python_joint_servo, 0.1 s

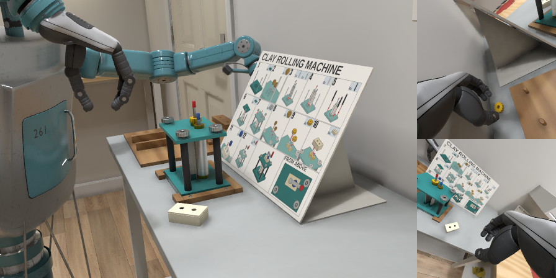R joints 96 71 -38 126 91 -98 37, 445 -299 262, 0 0 -100, 97 25 0, 28, tips 15 25 124, 24 68 125, 6 68 125. L joints 83 46 -54 64 86 -69 -31, 672 330 61, 0 0 -100, -76 65 0, 36, tips 15 -21 125, 24 -72 125, 7 -72 125. Torso joints 180. Base. Camera 730 -923 393, -19 94 -29, 98 17 -8
right.servo_j([1.680, 1.246, -0.670, 2.196, 1.582, -1.714, 0.647])
right.gripper.move(0.028)
right.move_thumb(0.015, 0.025, 0.124)
right.move_index(0.024, 0.068, 0.125)
right.move_middle(0.006, 0.068, 0.125)
left.servo_j([1.453, 0.795, -0.937, 1.120, 1.497, -1.205, -0.540])
left.gripper.move(0.036)
left.move_thumb(0.015, -0.021, 0.125)
left.move_index(0.024, -0.072, 0.125)
left.move_middle(0.007, -0.072, 0.125)
torso.move(0.180)
base.move(0.000, 0.000, 0.000)

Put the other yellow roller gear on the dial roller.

right.servo_j([1.680, 1.244, -0.671, 2.196, 1.580, -1.714, 0.647])
left.servo_j([1.435, 0.776, -0.936, 1.089, 1.497, -1.185, -0.573])
left.move_thumb(0.015, -0.022, 0.125)
